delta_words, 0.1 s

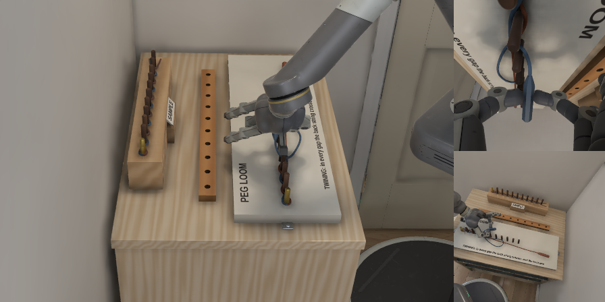R 140 965 1313, -1 79 61, -100 0 -2, 12, tips 0 -20 158, 30 111 167, 0 15 160, -30 111 168. Base. Camera 1862, 2 62 78, 100 -2 0

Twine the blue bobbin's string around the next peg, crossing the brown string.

R right 24 up 1 away 7 tipaway 0 close 12t500502499i500501500m500496498r500501499 B500500500
